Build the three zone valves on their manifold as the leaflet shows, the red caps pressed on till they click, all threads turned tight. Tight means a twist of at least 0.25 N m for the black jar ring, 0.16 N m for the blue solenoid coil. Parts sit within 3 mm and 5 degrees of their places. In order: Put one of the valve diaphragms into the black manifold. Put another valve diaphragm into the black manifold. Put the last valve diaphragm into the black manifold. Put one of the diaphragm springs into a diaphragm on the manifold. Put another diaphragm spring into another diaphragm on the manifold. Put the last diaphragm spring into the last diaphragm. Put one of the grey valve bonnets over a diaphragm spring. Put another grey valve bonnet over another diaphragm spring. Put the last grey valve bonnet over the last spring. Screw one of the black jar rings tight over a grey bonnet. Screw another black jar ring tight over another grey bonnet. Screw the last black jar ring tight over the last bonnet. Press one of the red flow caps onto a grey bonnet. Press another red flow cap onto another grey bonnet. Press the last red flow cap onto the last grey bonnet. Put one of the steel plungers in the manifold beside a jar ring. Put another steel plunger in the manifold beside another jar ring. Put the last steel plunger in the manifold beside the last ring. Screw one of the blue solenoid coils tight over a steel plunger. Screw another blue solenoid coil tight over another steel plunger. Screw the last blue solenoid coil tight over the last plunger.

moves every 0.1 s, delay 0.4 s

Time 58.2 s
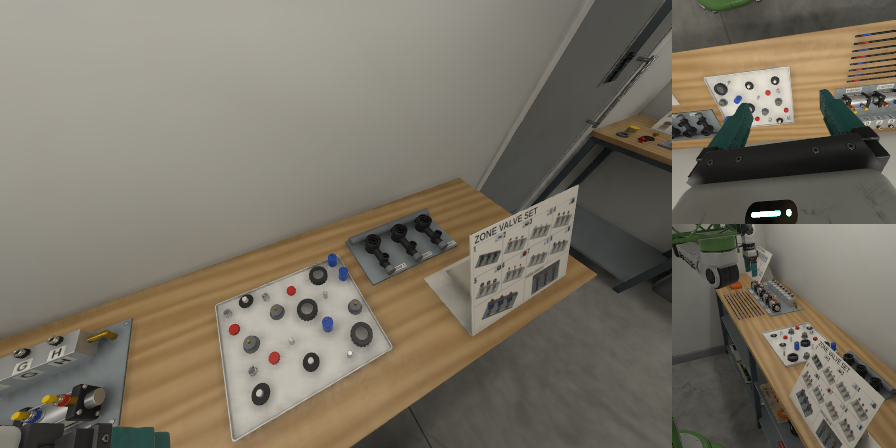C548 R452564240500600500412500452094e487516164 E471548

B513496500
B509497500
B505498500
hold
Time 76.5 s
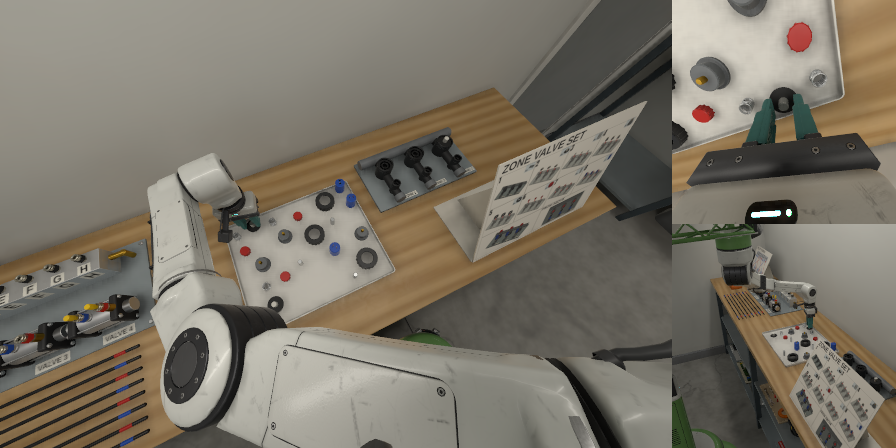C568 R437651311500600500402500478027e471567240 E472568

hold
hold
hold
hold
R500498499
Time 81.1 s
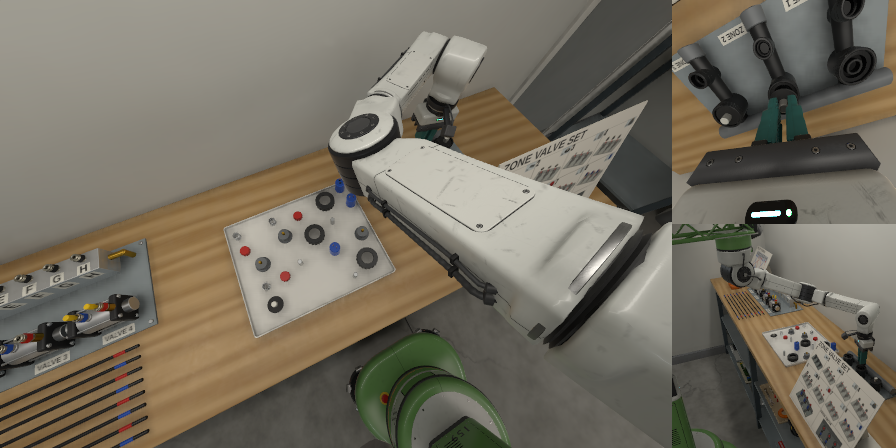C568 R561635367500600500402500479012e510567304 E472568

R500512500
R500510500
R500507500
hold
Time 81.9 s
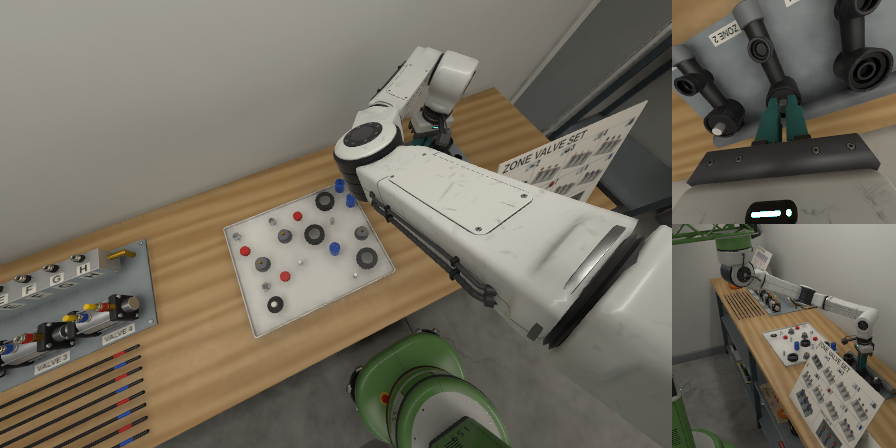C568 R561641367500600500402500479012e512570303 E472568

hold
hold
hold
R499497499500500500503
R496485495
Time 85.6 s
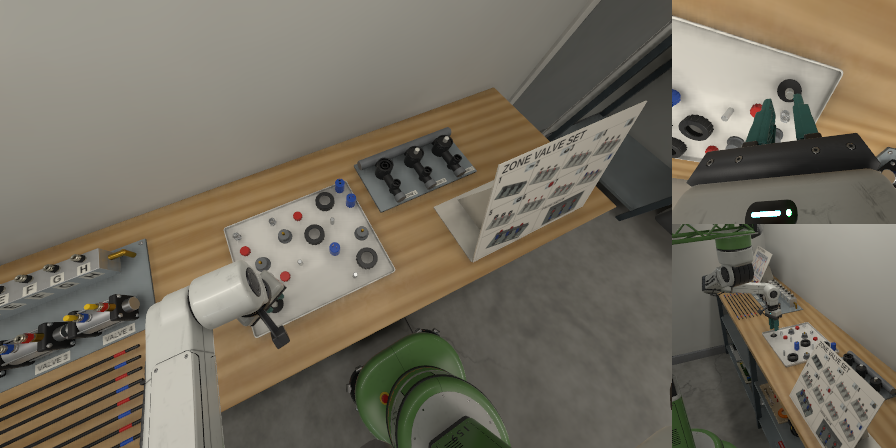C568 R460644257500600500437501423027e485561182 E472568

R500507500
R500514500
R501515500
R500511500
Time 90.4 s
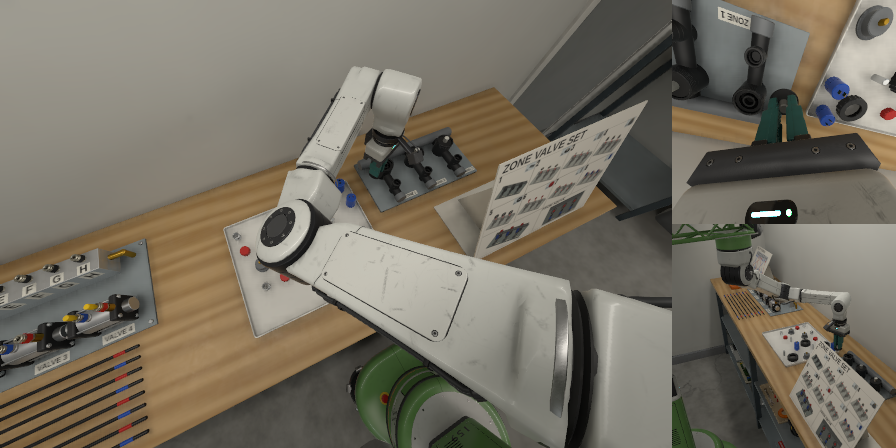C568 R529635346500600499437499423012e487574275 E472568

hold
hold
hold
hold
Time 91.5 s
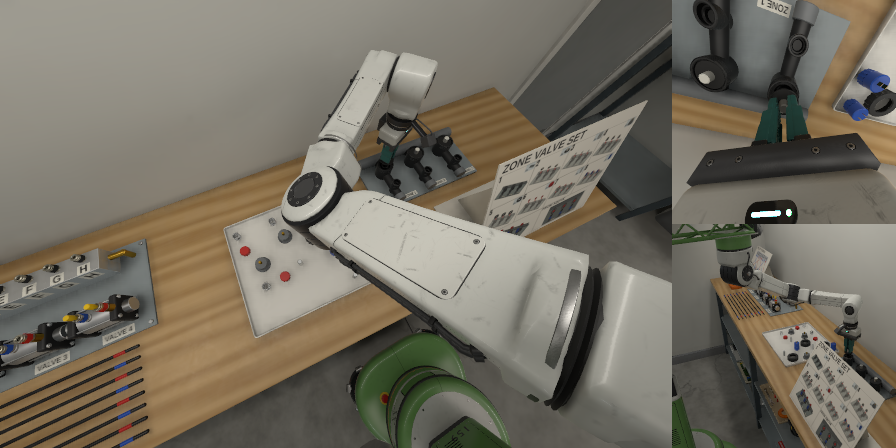C568 R536635356500600500437500423012e494573285 E472568

R500512500
R499510500
R500508500
hold
hold
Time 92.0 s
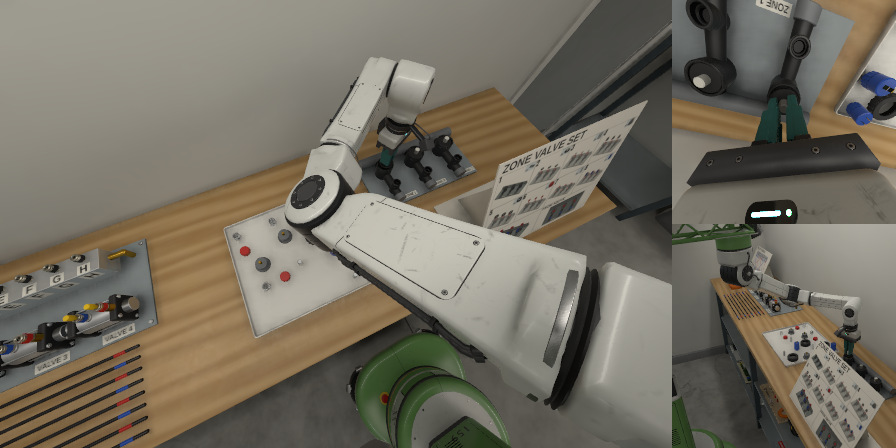C568 R536639356500600500437500423012e495575285 E472568

hold
hold
R500500499500500500512
hold
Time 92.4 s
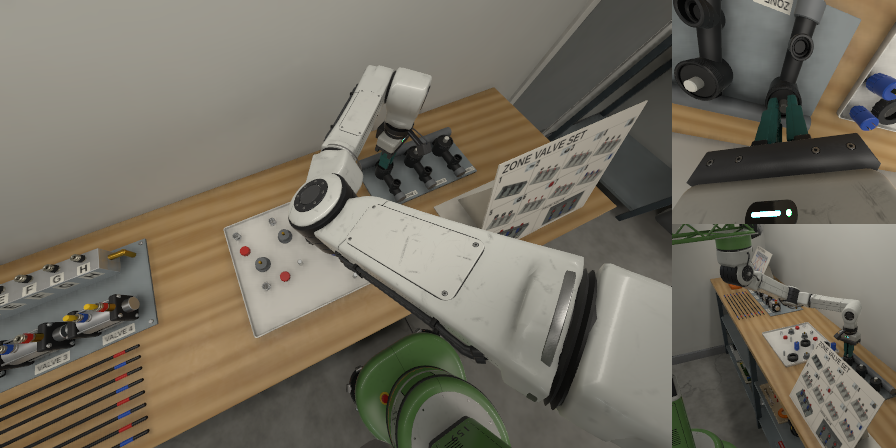C568 R536642356500600500437500423012e495576284 E472568

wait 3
R500500500
hold
hold
R497492499500500500509
R492479496e489490497
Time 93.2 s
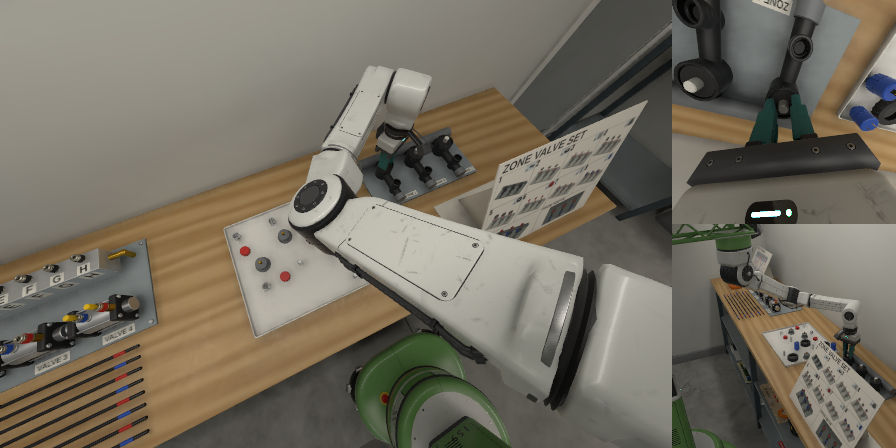C568 R536642356500600500437500423025e495576284 E472568

R480476490e481488488
R464485482e476493475
R453495476e475498465
R450499474e477499462
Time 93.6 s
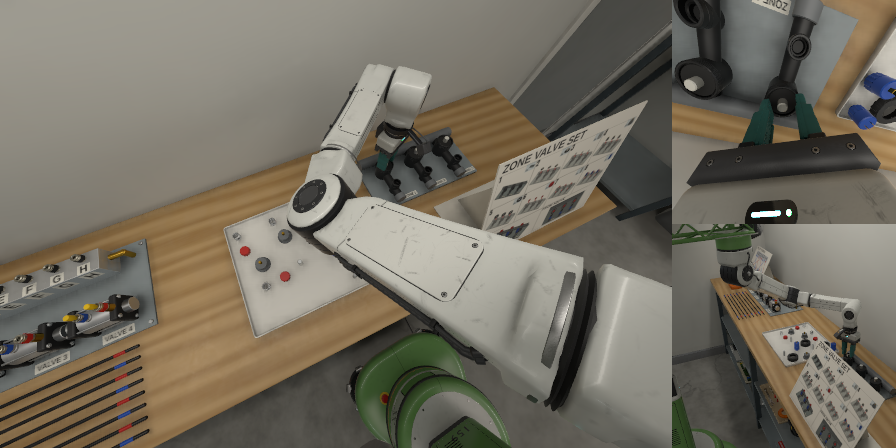C568 R535640356500600500437500423033e495576284 E472568

R450500474e479497463
R450500474e481496464
R450500475e483495465
R450500475e486494466
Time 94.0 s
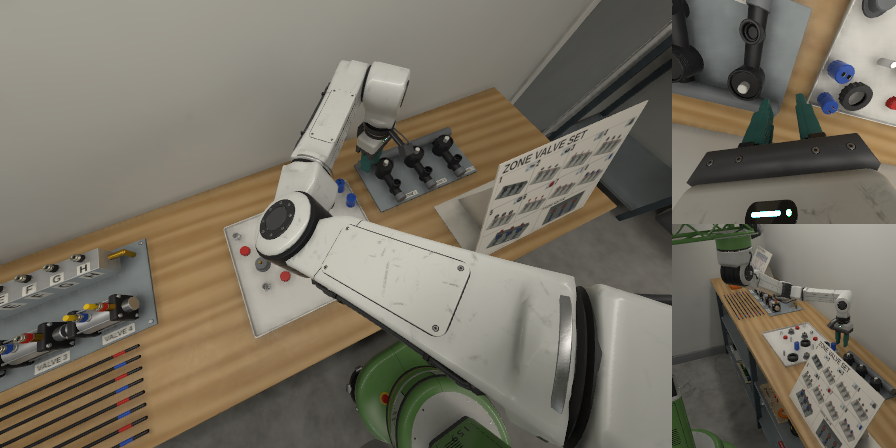C568 R520634348500600500437500423033e486573275 E472568

R450500475e488494467
R450499474e489494469
R450499474e491494471
R450499475e492493473
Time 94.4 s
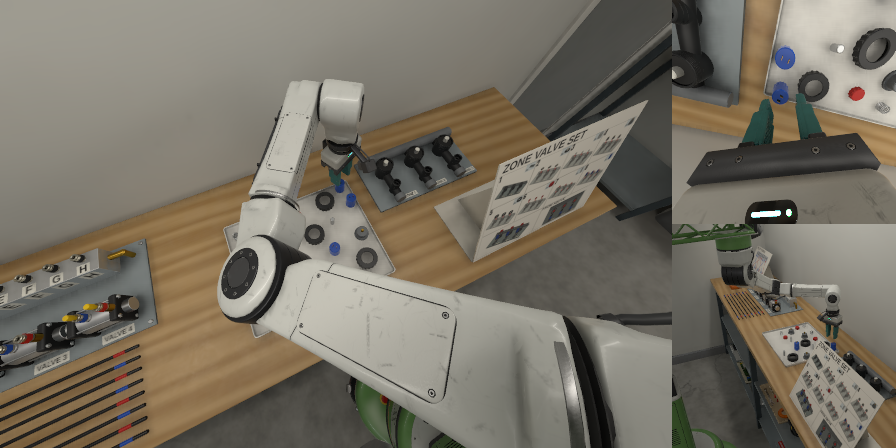C568 R499634337500600500437500423033e478571259 E472568

R450500475e493492476
R450500475e494492478
R452504475e496494482
R456513477
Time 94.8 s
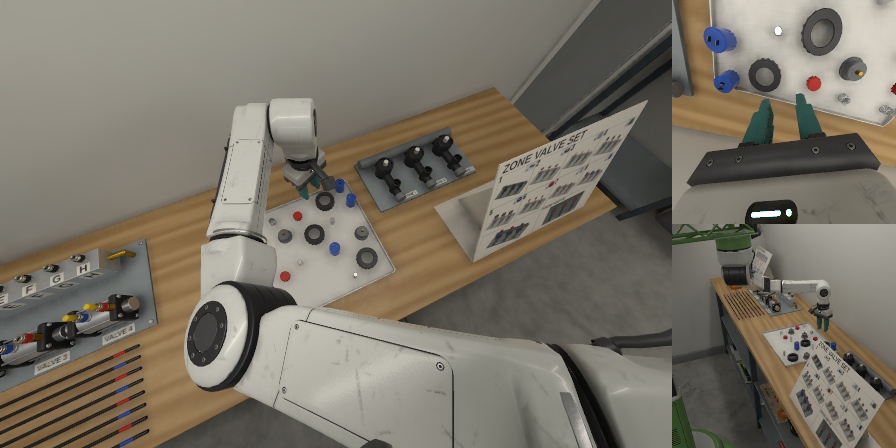C568 R478634327500600500437500423033e473569246 E472568

R467525483
R484535492
R496532498
R501517500
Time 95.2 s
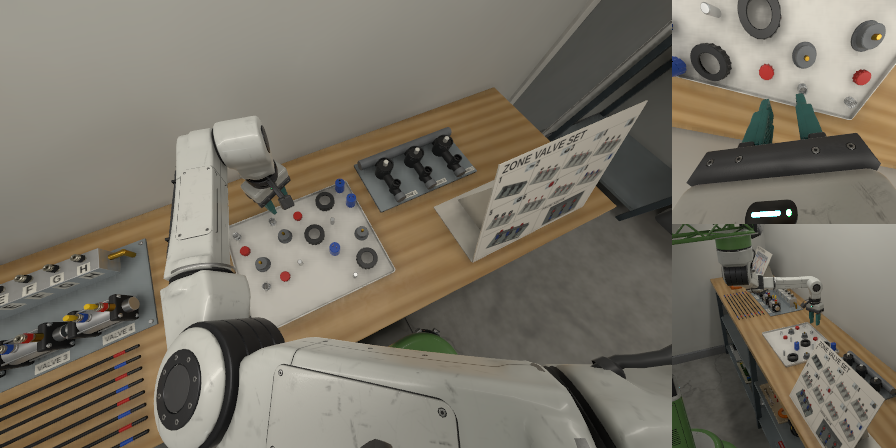C568 R457636317500600500437500423033e470566237 E472568

hold
hold
hold
hold
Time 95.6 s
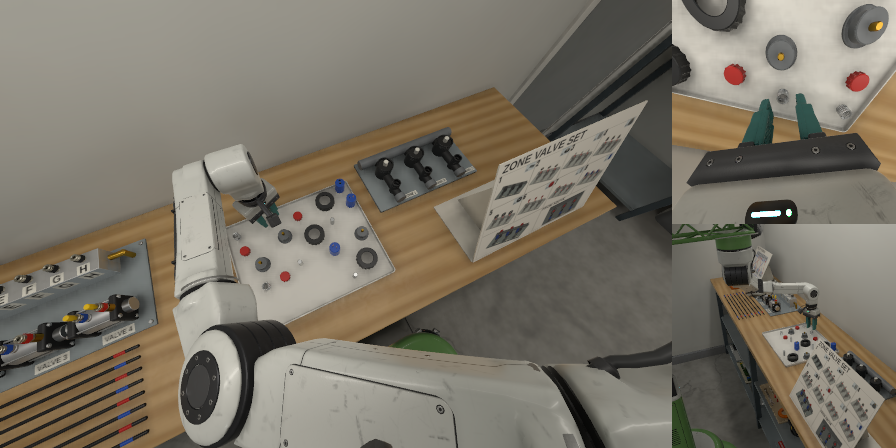C568 R451648313500600500437500423033e473571236 E472568

hold
R501499501
hold
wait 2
R500507500
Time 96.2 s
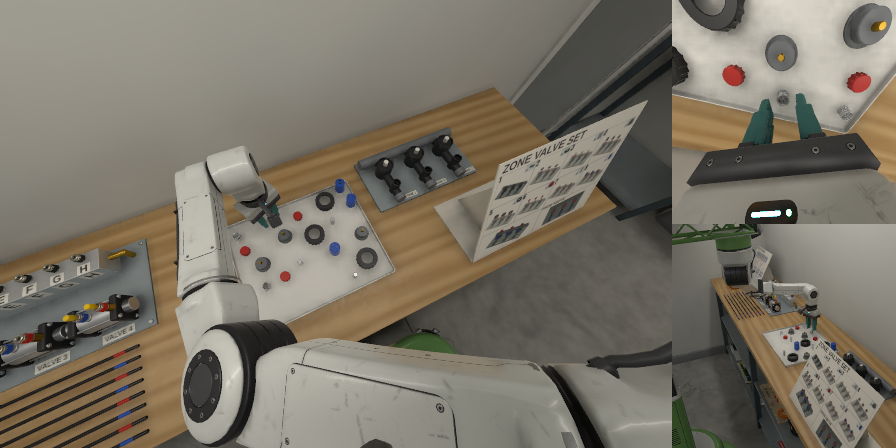C568 R451648314500600500437500423033e473571236 E472568

R501515500
R501517500
R500513500
R500507499
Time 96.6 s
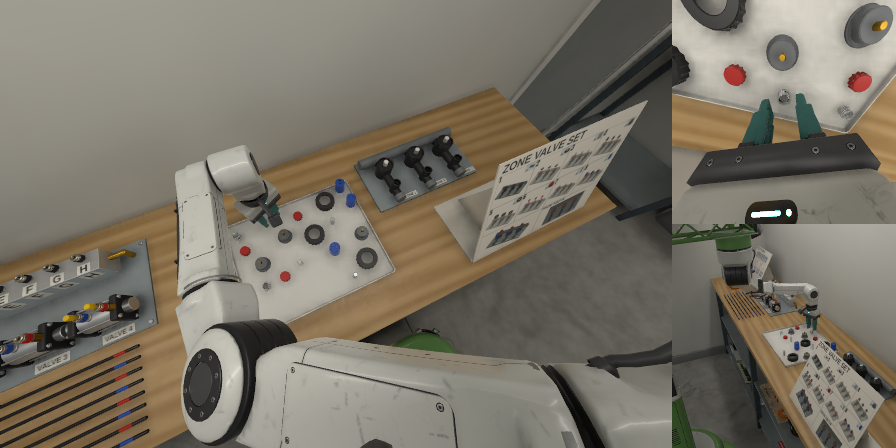C568 R451648314500600500437500423033e473571236 E472568

hold
hold
R500500500500500500466
hold
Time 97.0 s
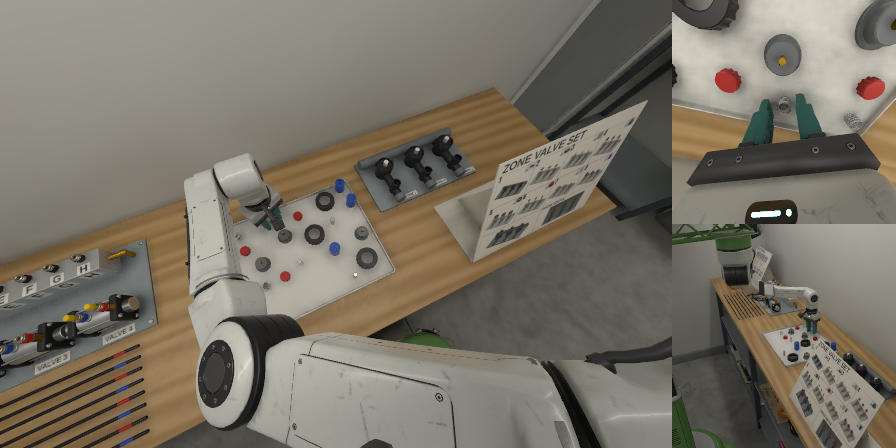C568 R451654314500600500437500423033e475574238 E472568

hold
hold
hold
hold
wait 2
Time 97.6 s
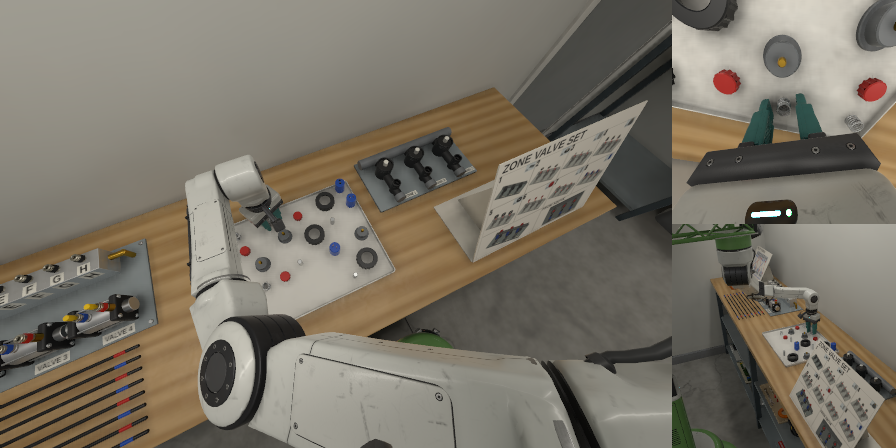C568 R451655314500600500437500423033e475574238 E472568

R500498500e497496501
R500489500
R500479500
R500471500
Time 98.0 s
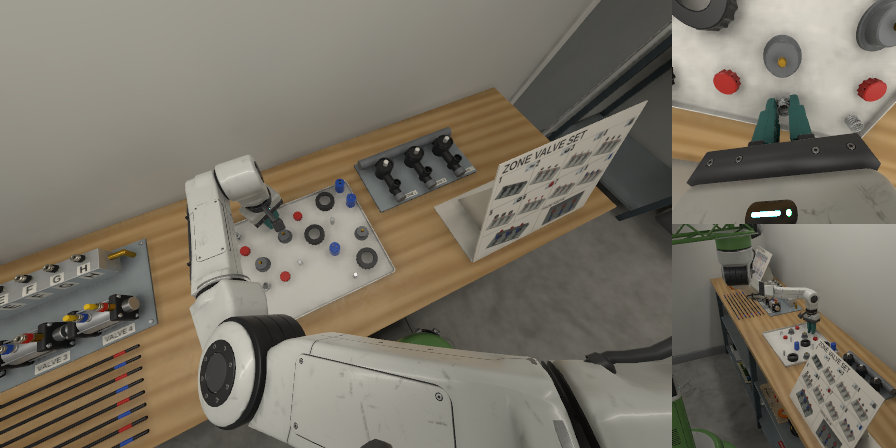C568 R451655314500600500437500423018e475574238 E472568

R500472500
R500481500
hold
hold
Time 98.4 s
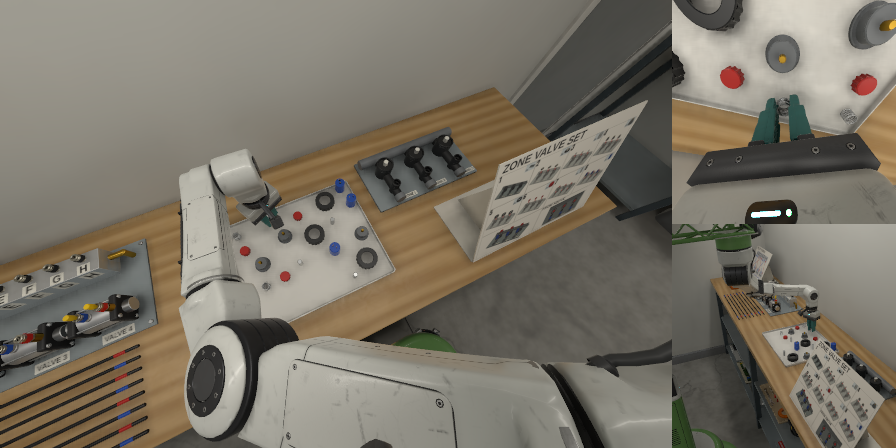C568 R451649314500600500437500422018e473572237 E472568

hold
R513488506
R527477513e496492505
R540478520e497494511
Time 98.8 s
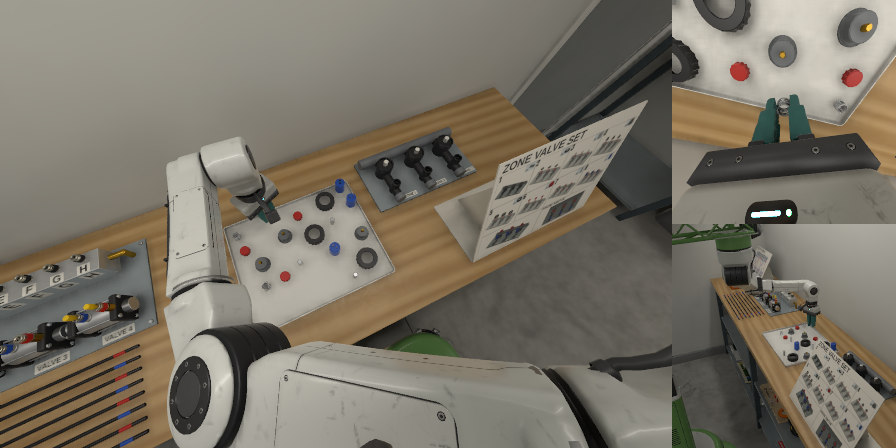C568 R451643314500600500437500423018e472569235 E472568

R548487523e501500517
R552494525e504505522
R552496525e506506525
R552498525e508508528
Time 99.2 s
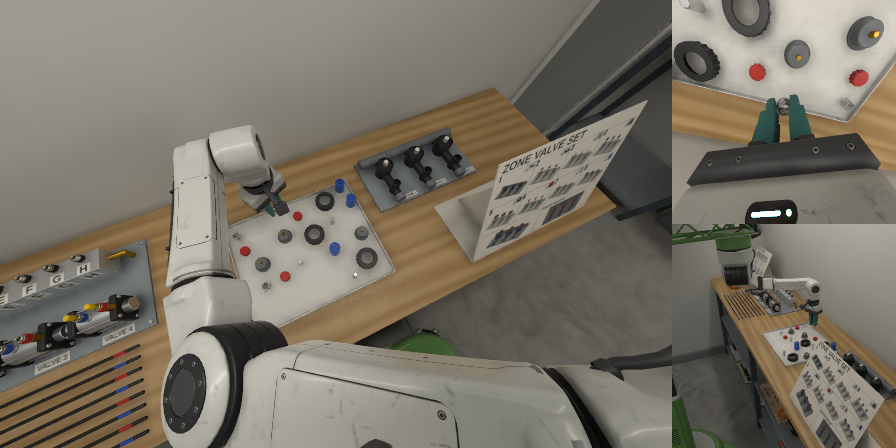C568 R458637317500600500437500422018e471568236 E472568

R553499525e509507530
R553500526e511507532
R552500525e513507534
R552500525e514506535
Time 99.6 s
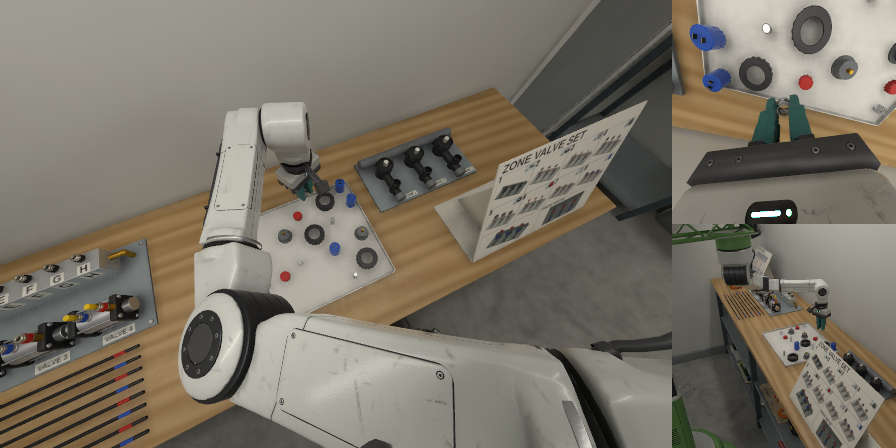C568 R480634327500600500437500423018e472569244 E472568

R552500525e516505536
R552499525e519504537
R552499525e522503538
R552500526e524502538
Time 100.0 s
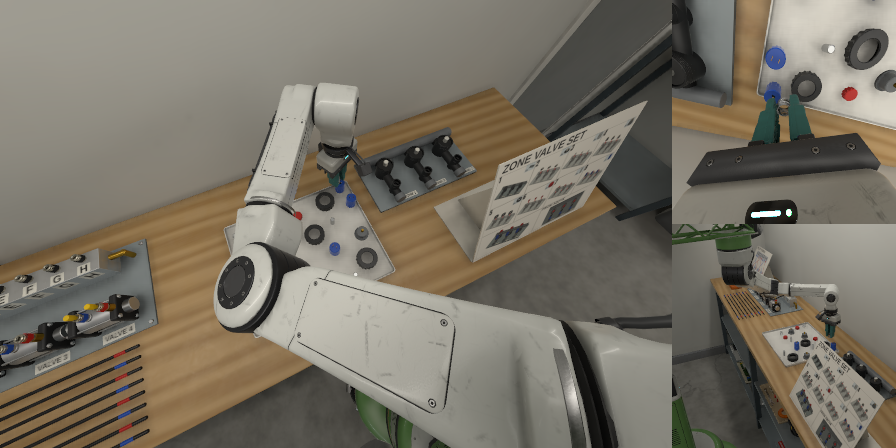C568 R502634338500600500437500423018e477571257 E472568

R553500526e526502538
R553500525e529501538
R552499525e531499537
R552499525e533497536
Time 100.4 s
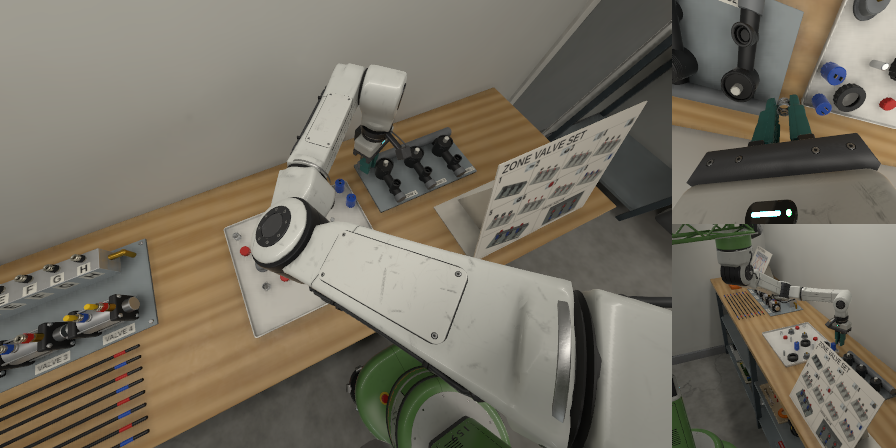C568 R523634348500600500437500423018e485573273 E472568

R552499525e536496535
R552499525e539495534
R552500525e541493532
R552500525e544491531
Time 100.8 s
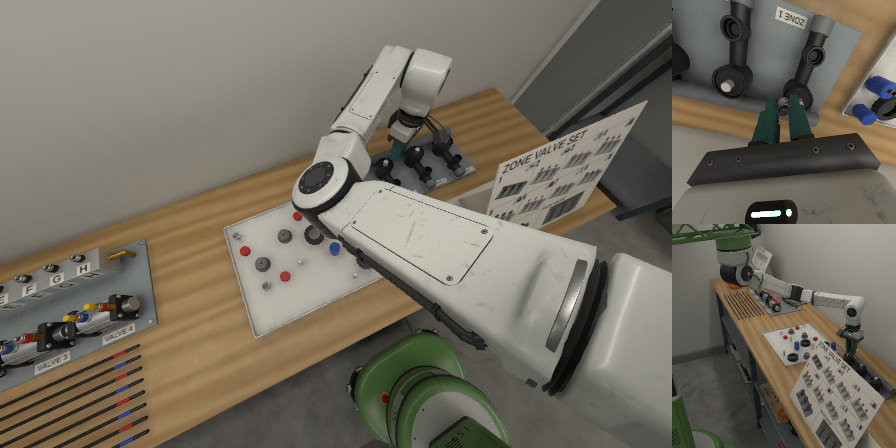C568 R545634359500600499437499423018e497573289 E472568

R551499525e546490528
R547499523e545490523
R540499520e541490519
R524499512
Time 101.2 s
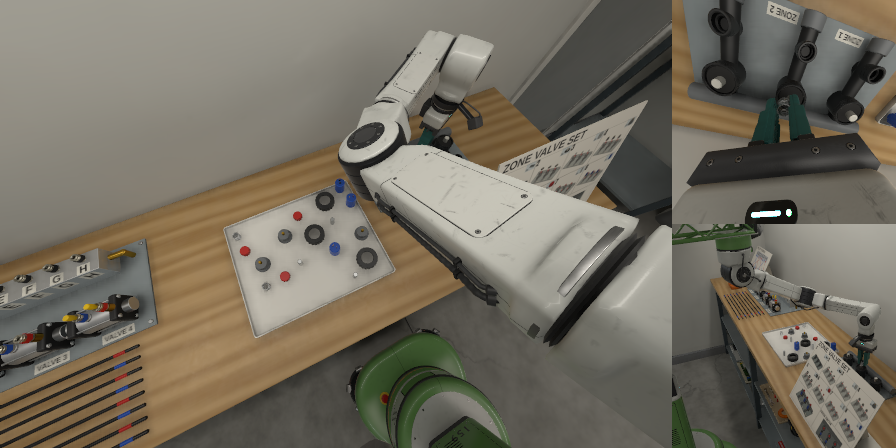C568 R567634369500600499437499423018e514571304 E472568

hold
R500499501
hold
hold
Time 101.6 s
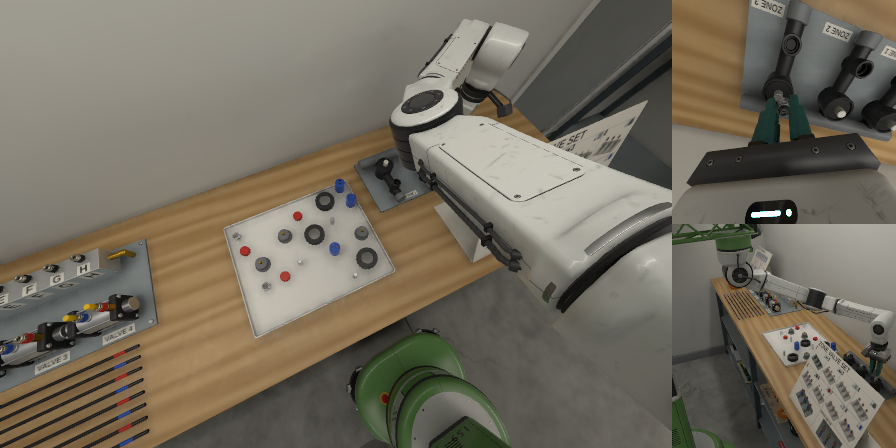C568 R586634378500600499437499423018e533566314 E472568

R500505500
R500511500
R500514500
R499513500
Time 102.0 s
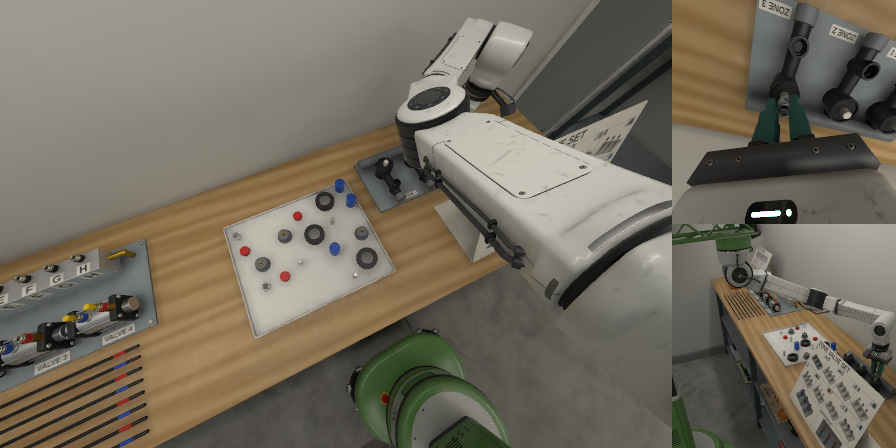C568 R587634378500600500437500423018e535566315 E472568

R500510500
R500506500
R500503500
hold
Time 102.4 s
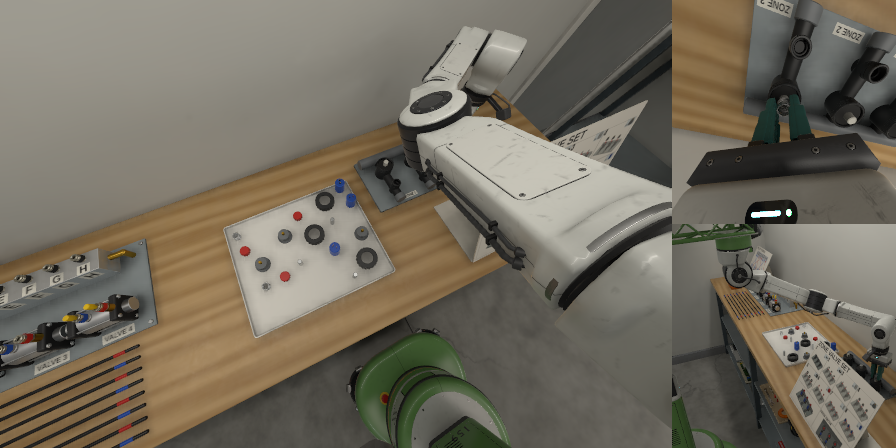C568 R587639379500600500437500423018e536567314 E472568

hold
hold
hold
R500500499500500500513
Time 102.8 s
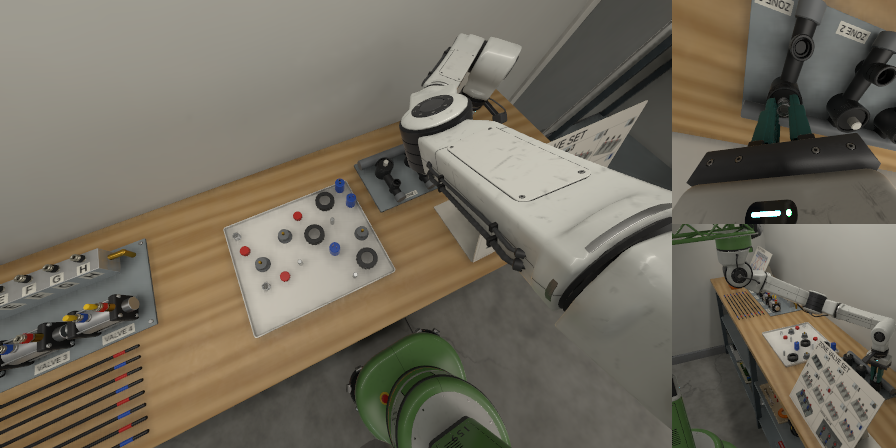C568 R586641379500600500437500423018e537568314 E472568

hold
hold
R500500500
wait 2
R499490499
R496474497
R486470489
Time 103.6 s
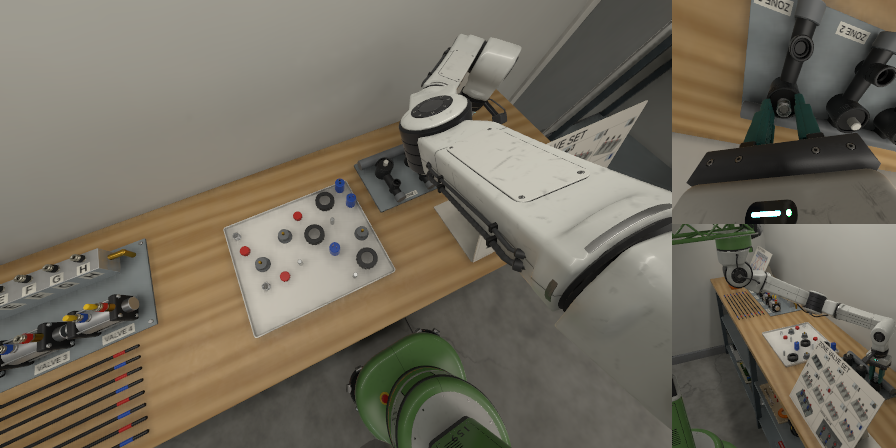C568 R586641378500600500437500423031e537568314 E472568

R472480476500500500503e458502485
R461492466e450509476
R456498463e450512469
R456500463e454513466
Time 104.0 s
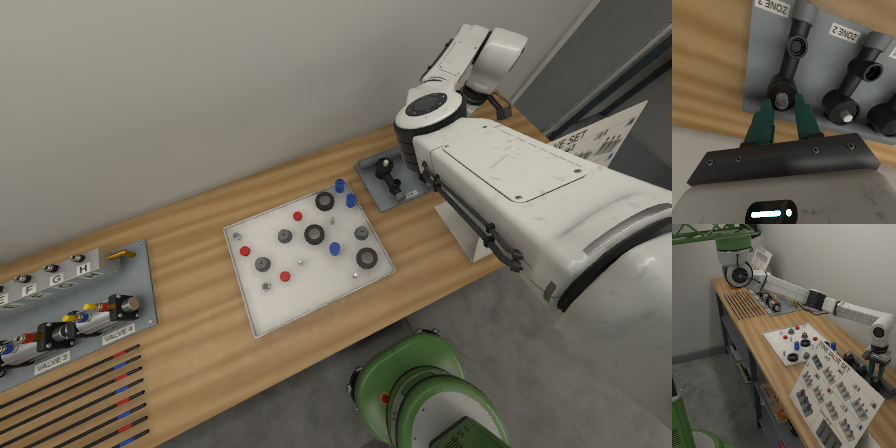C568 R585635378500600500437500423031e535567314 E472568

R456501462e457512464
R456501462e460510462
R456501463e463508459
R457500463e465506458
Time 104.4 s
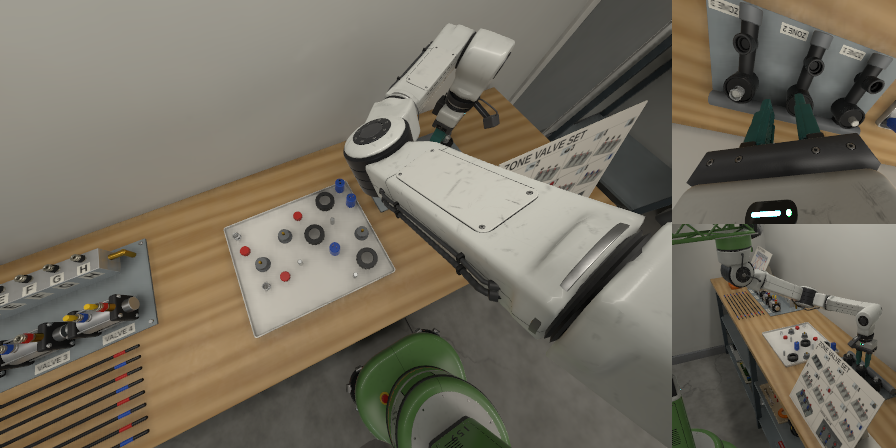C568 R569631364500600501437501423033e516570305 E472568

R456500463e467505456
R456501462e470503454
R456501462e472501452
R457501463e475499451
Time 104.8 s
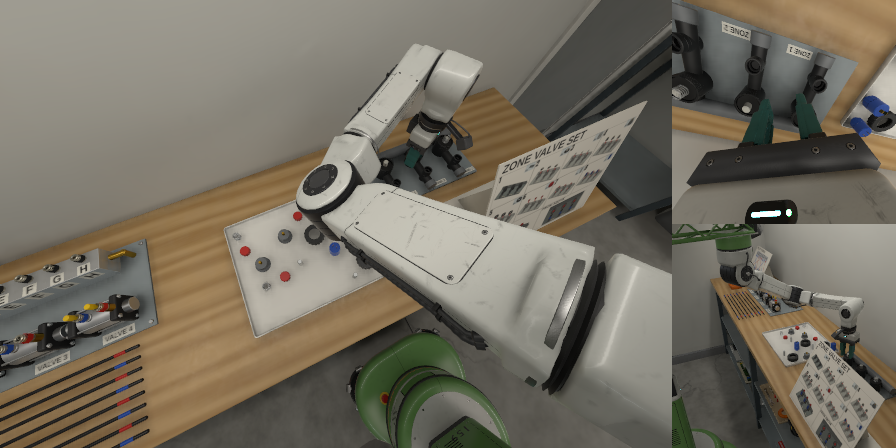C568 R551631349500600501437501423034e498575289 E472568

R456500463e477496451
R456500463e480494450
R456500463e483493449
R457500463e486492449
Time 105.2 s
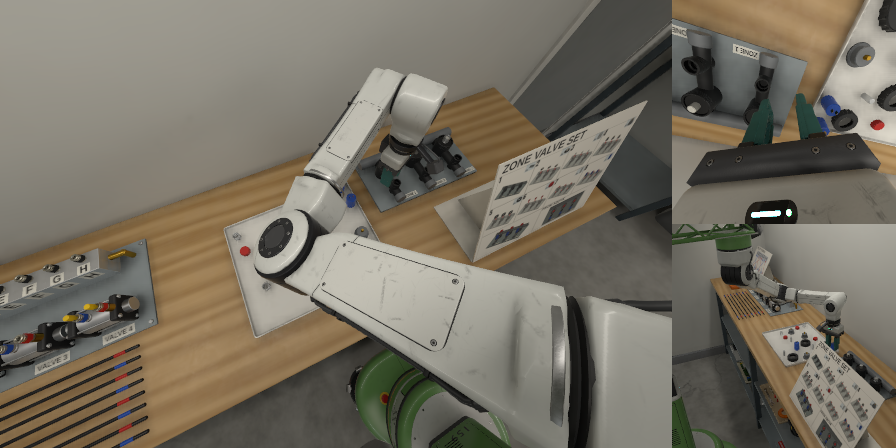C568 R533631334500600501437501423034e485576270 E472568

R456500463e489490450
R456500464e492489451
R457499464e495488452
R457500463e497487453
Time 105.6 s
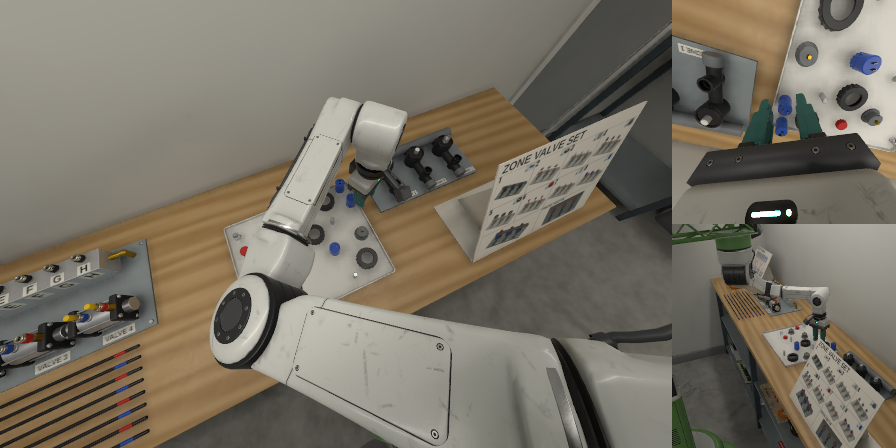C568 R514631319500600501437501423034e476574248 E472568

R456500463
R456500464
R457499464
R457499463
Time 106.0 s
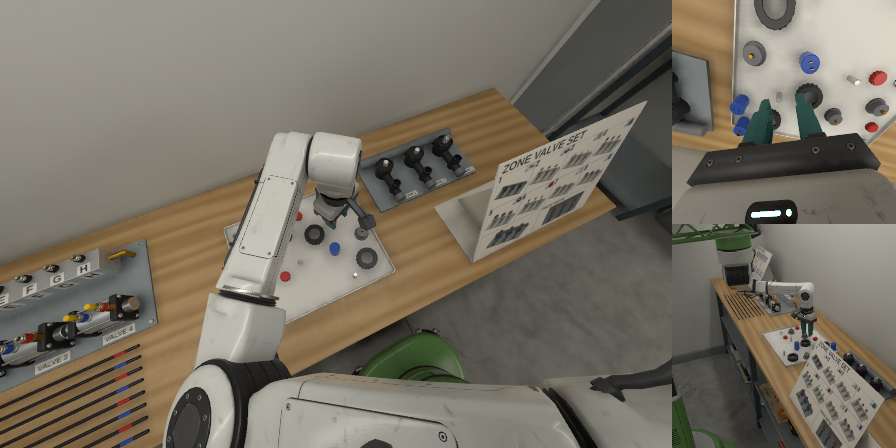C568 R496631304500600501437501423034e473570227 E472568

R456500463e505484467
R457500464
R457500464
R461508467
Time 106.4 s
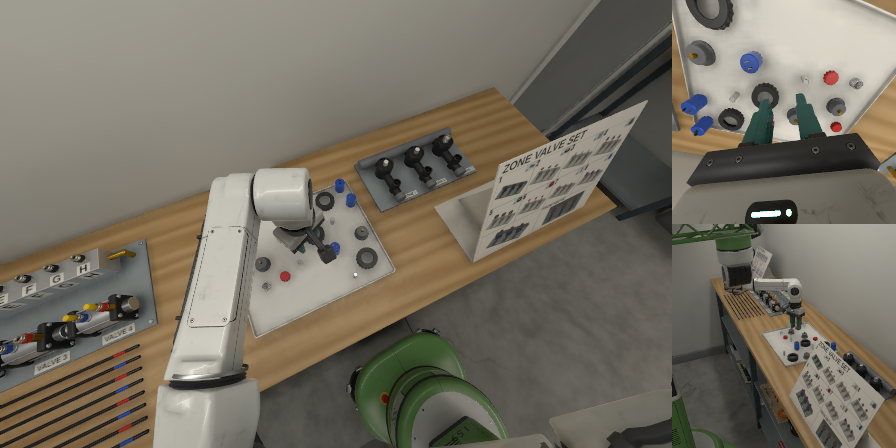C568 R478631289500600500437501423034e473564208 E472568

R466521472
R478534481
R490540491e506516504
R498533498
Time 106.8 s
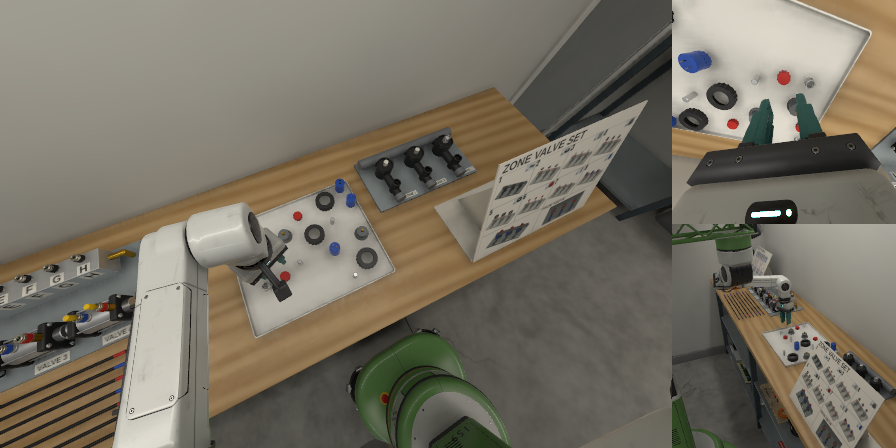C568 R459632274500600500437501423034e476559195 E472568

R501517501
hold
R500499500
hold
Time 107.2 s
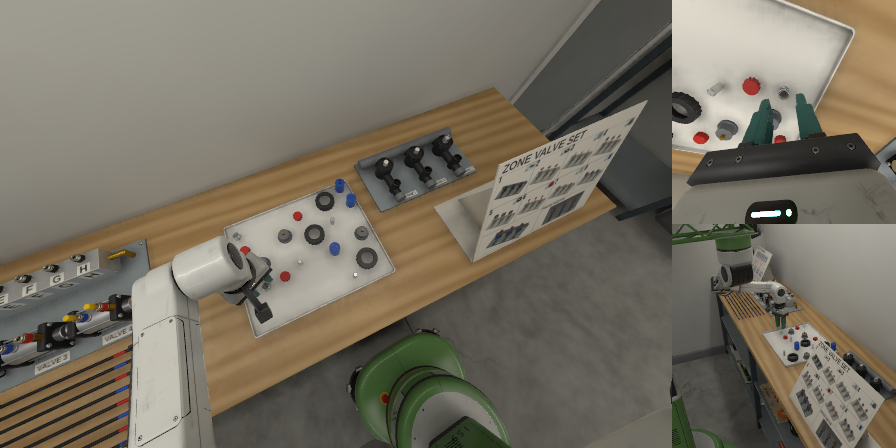C568 R452646267501600500437501423034e480563192 E472568

hold
hold
R500508500
R500515500
R501517500
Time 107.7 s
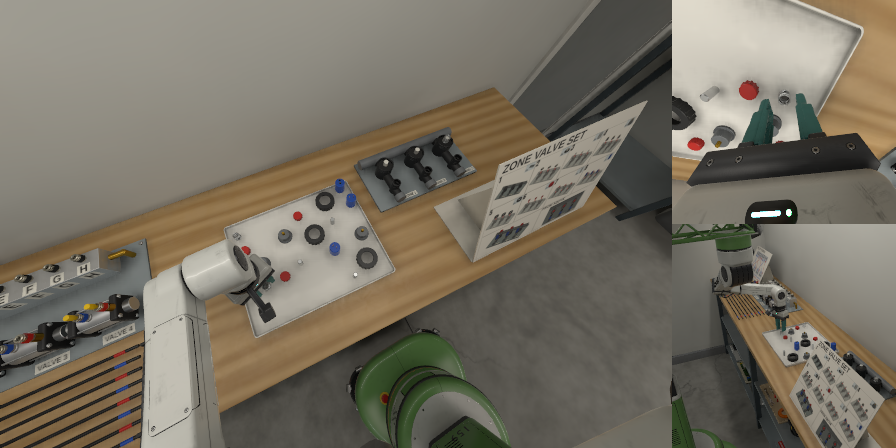C568 R452648267500600500437500423034e480565193 E472568

R501513500
R500507500
hold
R500500500
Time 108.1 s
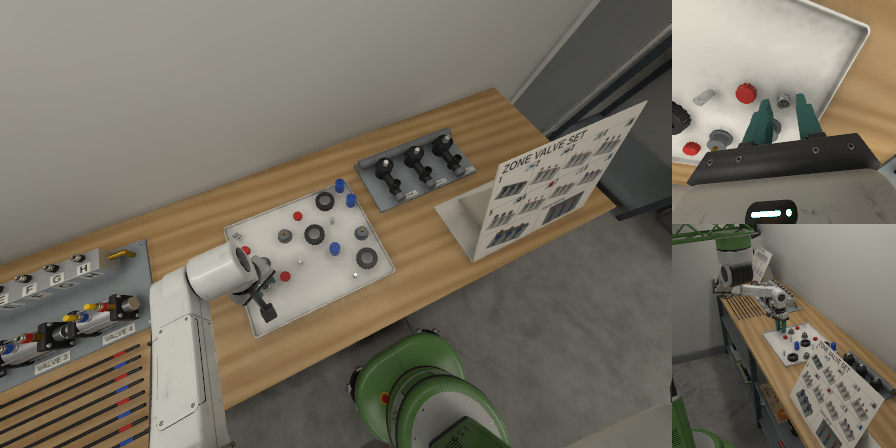C568 R452652267500600500437500423034e481567194 E472568

R500500500500500500466
hold
hold
hold
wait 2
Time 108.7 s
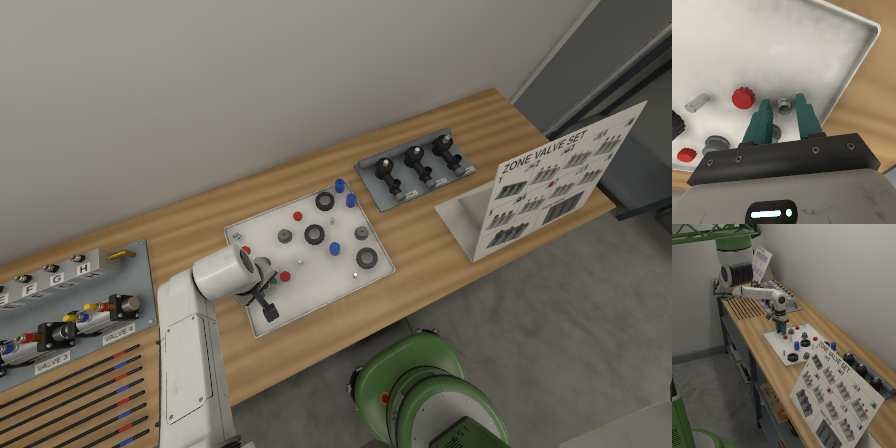C568 R452655267500600500437500423034e481569195 E472568

R501498500
R501489500
R500479500
R499472500
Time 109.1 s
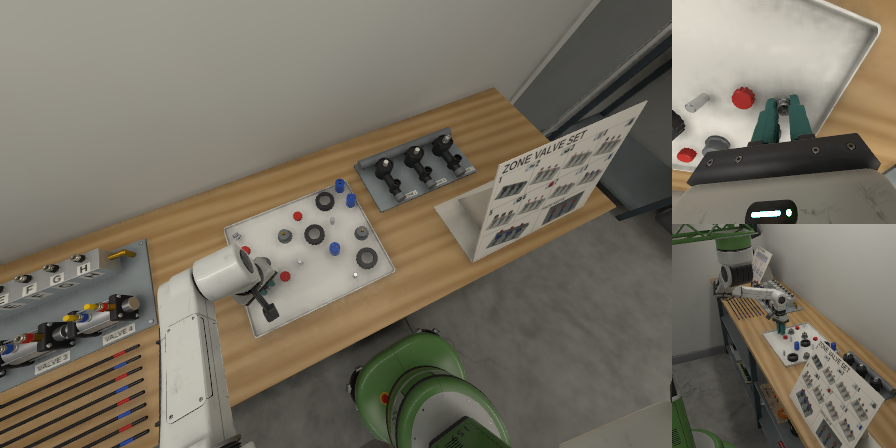C568 R452655267500600500437500423018e481569195 E472568

R500472500e494484495
R500482500
R500493500
hold
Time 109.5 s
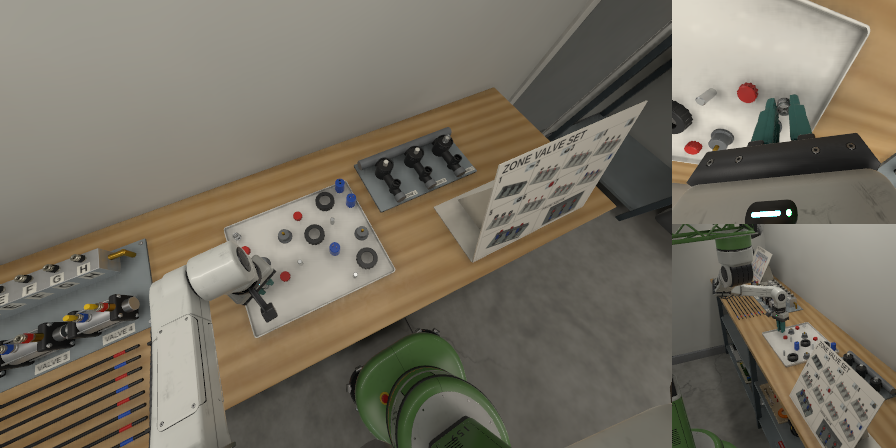C568 R452649267500600500437500423018e481567194 E472568

hold
hold
R510488509
R522477520
R533478530
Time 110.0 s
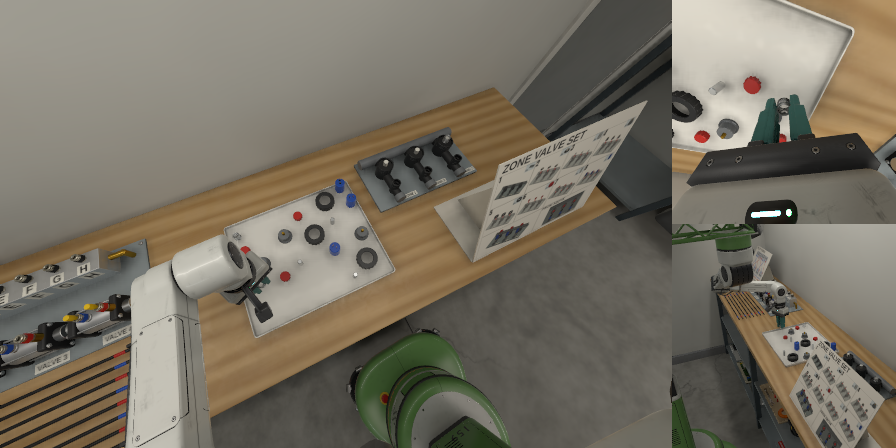C568 R452643267500600500437500423018e479563192 E472568

R538487535e490502523
R542494538e489505530
R542496539
R542498539
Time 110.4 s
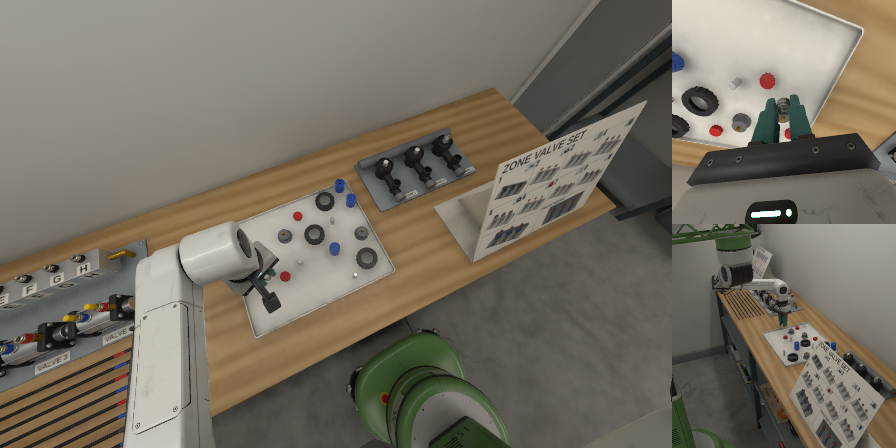C568 R458637273500600500437500423018e478562194 E472568

R543499539
R543500539
R542500539e498512546
R542499539e499510547
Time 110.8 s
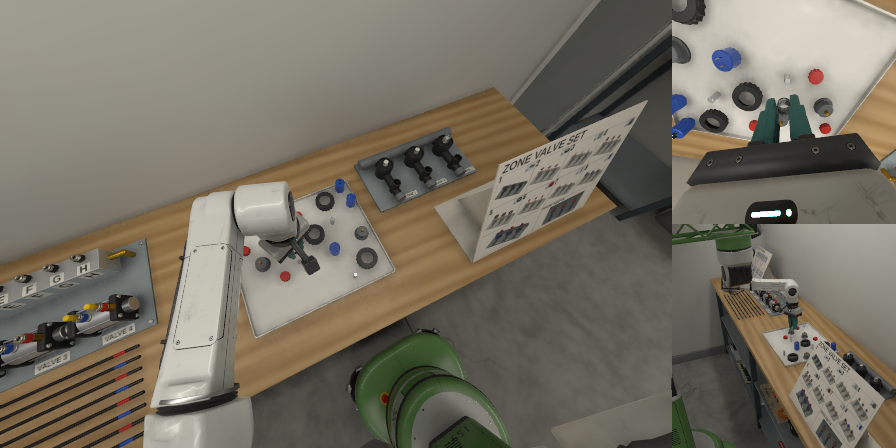C568 R475634289500600500437500423018e474563205 E472568

R543499539e503510549
R543500539e506511550
R542500539e509510551
R542500538e512509551
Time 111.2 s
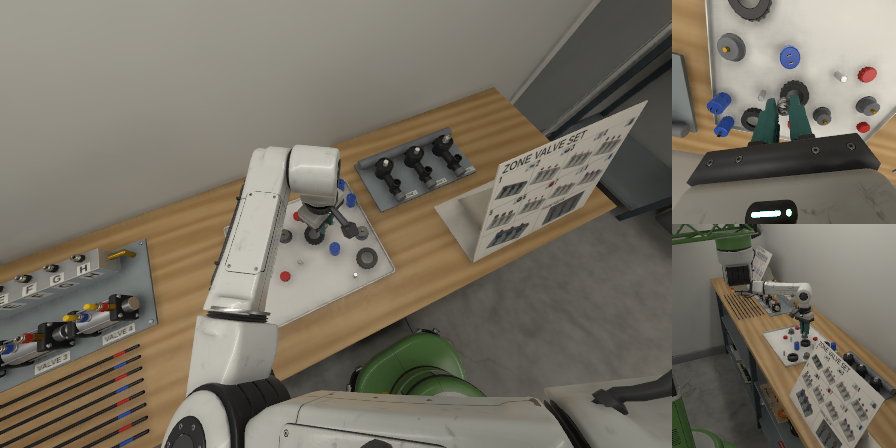C568 R493634305500600500437500423018e473569222 E472568

R542499539e515507551
R542500539e518505550
R542500539e521504550
R543500538e524502549
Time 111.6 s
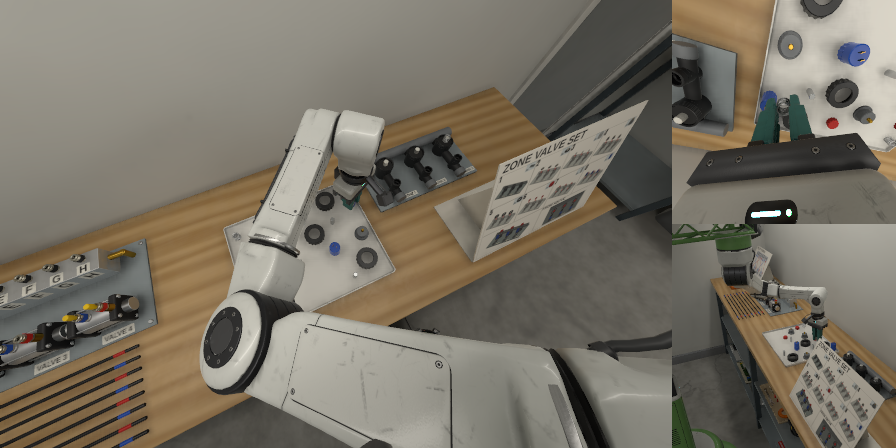C568 R511634321500600500437500423018e475573243 E472568

R542499539e526500548
R542499539e529498546
R542500539e531496545
R542500539e533494544
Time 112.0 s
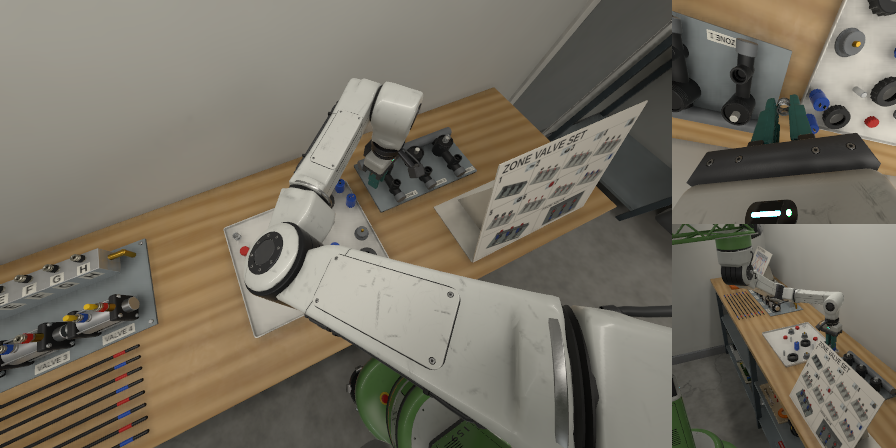C568 R528634337500600499437500423018e483576265 E472568

R541499538e535492541
R538499535e535491536
R533499530
R519499519
